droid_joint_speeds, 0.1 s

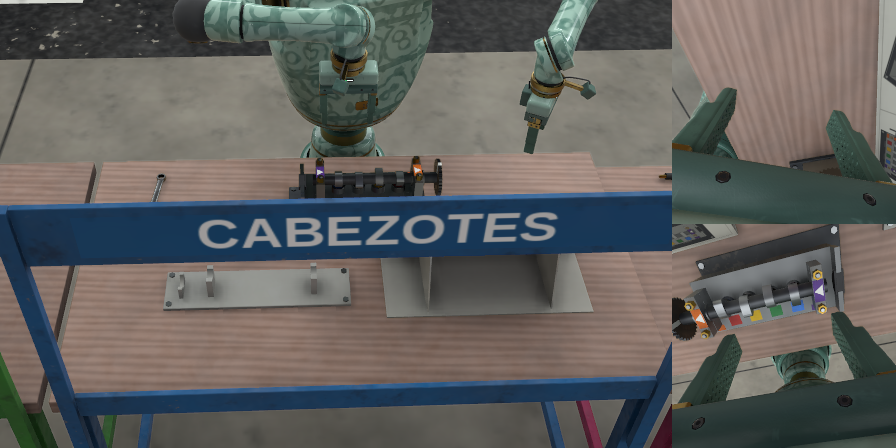R joints 127 39 -102 107 -101 110 48, 437 -165 292, -1 0 -100, -32 -95 0, 80. L joints 122 42 -120 97 -99 91 -114, 505 245 184, -1 -1 -100, 71 -70 0, 80. Torso joints 332. Base. Camera 1720 -679 1359, -66 25 -70, 35 94 1

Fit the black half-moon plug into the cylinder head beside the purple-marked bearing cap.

[0.09, -0.26, 0.03, -0.34, 0.06, 0.14, -0.14, 0.27, 0.01, 0.00, 0.00, 0.01, 0.00, 0.00, 0.01, 0.27, 0.000, 0.000, 0.000, 0.00]
